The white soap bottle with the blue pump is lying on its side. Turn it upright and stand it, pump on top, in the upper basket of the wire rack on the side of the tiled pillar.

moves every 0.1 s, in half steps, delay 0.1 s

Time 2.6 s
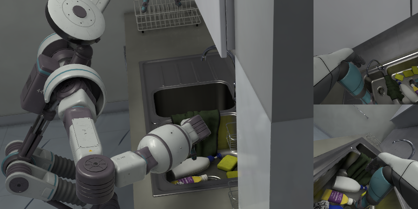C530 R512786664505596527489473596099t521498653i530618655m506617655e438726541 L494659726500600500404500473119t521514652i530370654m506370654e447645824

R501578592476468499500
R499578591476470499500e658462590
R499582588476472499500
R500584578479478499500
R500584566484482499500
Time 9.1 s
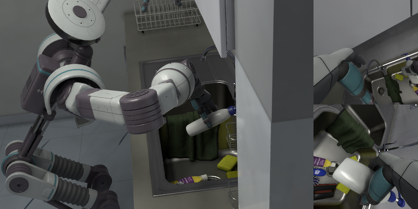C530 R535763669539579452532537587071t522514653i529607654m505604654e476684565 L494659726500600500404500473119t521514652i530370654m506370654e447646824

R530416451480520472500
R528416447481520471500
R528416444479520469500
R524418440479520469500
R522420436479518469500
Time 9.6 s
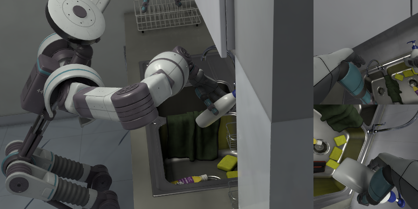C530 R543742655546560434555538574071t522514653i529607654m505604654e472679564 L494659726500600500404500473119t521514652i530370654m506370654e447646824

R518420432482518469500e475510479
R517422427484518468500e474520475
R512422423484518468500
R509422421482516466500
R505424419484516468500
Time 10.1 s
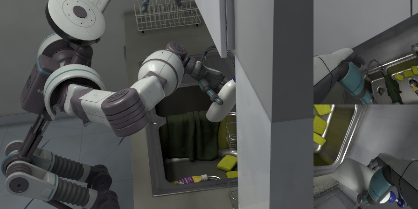C530 R548721636548537420576529559071t523514653i529607654m505604654e465682559 L494659726500600500404500473119t521514652i530370654m506370654e447646824

R504428418485516466500
R504428418485516466500
R502430419484514468500
R501434429484514471500
R501442441485514472500
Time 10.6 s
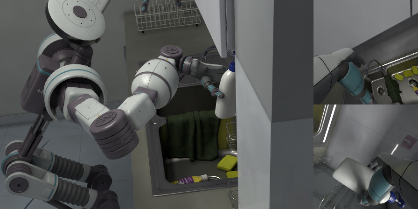C530 R549702616544513411588511546071t523514653i529607654m505604654e455695550 L494659726500600500404500473119t521514652i530370654m506370654e447646824

R502456458490512479500
R502472474493508487500t499529496i500479499
R501486490
R500494497
hold
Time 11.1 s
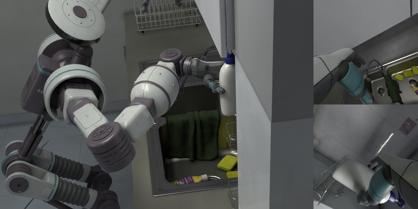C530 R549692606538500407593500538071t523514653i530607654m506604654e453702547 L494659726500600500404500473119t521514652i530370654m506370654e447646824

R500498500499500499500
hold
hold
hold
R507488484500500503500
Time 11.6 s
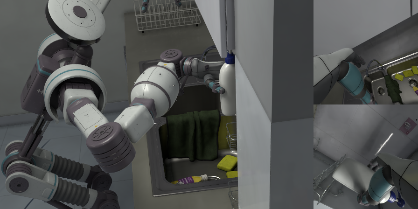C530 R549692605538499407593499538071t523514653i530607655m506604654e453702547 L494659726500600500404500473119t521514652i530370654m506370654e447646824

R515478467
R521472449502500504500
R524474443
R527482437
R527492437
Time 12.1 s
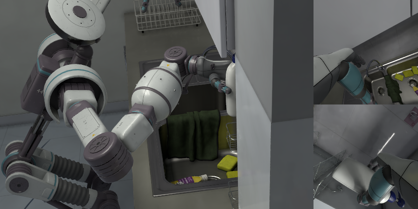C530 R554687595538501407593502538071t523514653i530607655m506603654e450709545 L494659726500600500404500473119t521514652i530370654m506370654e447646824

R527498434
R525500436
R524506440
R520516450
R512528470e487542499
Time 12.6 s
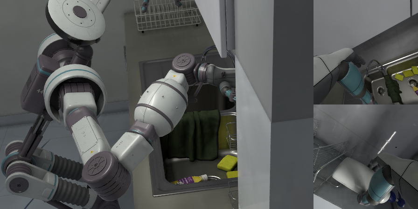C530 R560687580538501407593501538071t523514653i530607655m506603654e446725544 L494659726500600500404500473119t521514652i530370654m506370654e447646824

R504540490t498529495m501487498e487532499
R499544501e487528499
R497544503e487528499
R499538501
R499532501
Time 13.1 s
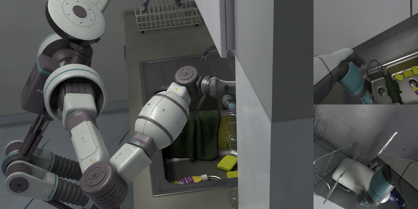C530 R561698576538500407593501538071t521513653i530606655m506603654e443734543 L494659726500600500404500473119t521514652i530370654m506370654e447645824

R500518500
R499512501
hold
R499502501t501530496
hold
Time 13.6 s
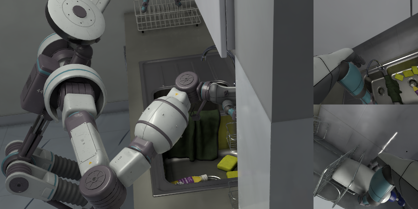C530 R561702576538500407593501538071t521513653i530606655m506603654e442738543 L494659726500600500404500473119t521514652i530370654m506370654e447646824

hold
R500498500
hold
hold
hold
hold
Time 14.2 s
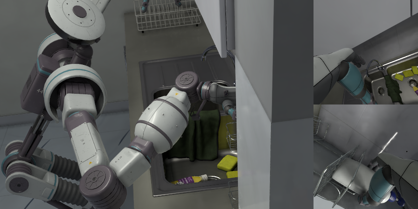C530 R561702576538500407593501538071t521513653i530606655m506603654e442738543 L494659726500600500404500473119t521514652i530370654m506370654e447646824

Rt503530496i499481498m500487498
hold
hold
Rt501528497i499482499m500488498
R500502500500502500500t500514499i500491500m500494499
Rt499500500i501500500m501500500
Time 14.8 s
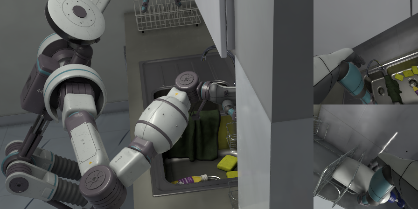C530 R561702576538500407593501538071t522513653i530606654m506603654e442738544 L494659726500600500404500473119t521514652i530370654m506370654e447646824

R501502501i500501500m500501500
Rt499500500m500501500
Rt500501500i500501500m500501500
R501502499t500499500i500502500m500502500
Rt501495500i500506500m500505500
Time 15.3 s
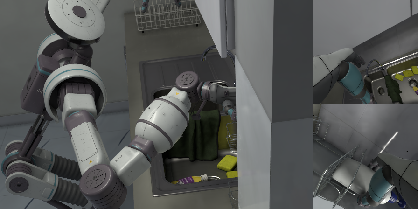C530 R561702576537500407593501537075t521510653i530608654m506605654e442737543 L494659726500600500404500473119t521514652i530370654m506370654e447646824

Rt500491500i500508500m500508500
Rt500488500i500509500m500510500
Rt500490500i500510500m500511500
R499500504t500492500i500509500m500510500
R497500509i500505500
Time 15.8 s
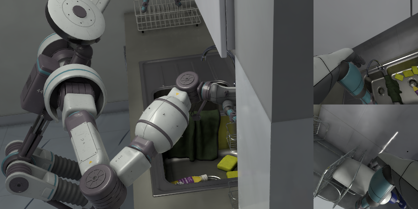C530 R561702576537500407593501537102t522497653i530621655m506618654e442737543 L494659726500600500404500473119t521514652i530370654m506370654e447646824

R492496520i499500500
R487494531i500498500
R480492547i500498500
R475492559
R463488567
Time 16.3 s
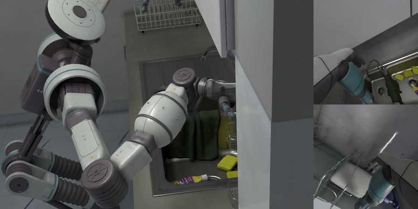C530 R558701584537500407593501537108t522494653i530622655m506622654e444732543 L494659726500600500404500473119t521514652i530370654m506370654e447646824

R455488570
R452488570
R456490563
R466492548
R478496529
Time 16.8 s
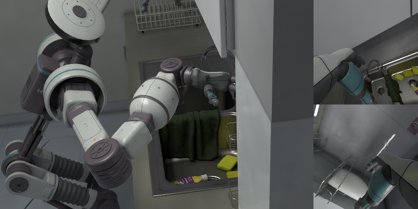C530 R548698601537500407593501537108t522494653i530622655m506622654e449715545 L494659726500600500404500473119t521514652i530370654m506370654e447646824

R489498514
hold
hold
hold
hold
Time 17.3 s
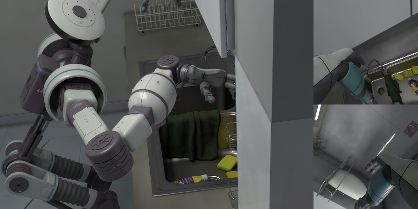C530 R545698604537500407593502537108t522494653i530622655m506622654e451709546 L494659726500600500404500473119t521514652i530370654m506370654e447646824

hold
hold
hold
hold
hold
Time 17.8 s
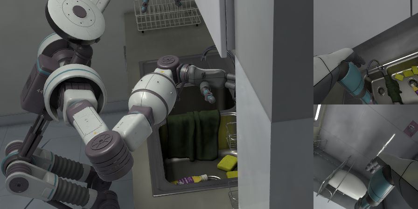C530 R545698604537500407593502537108t522494653i530622655m506622654e451709546 L494659726500600500404500473119t521514652i530370654m506370654e447646824

done
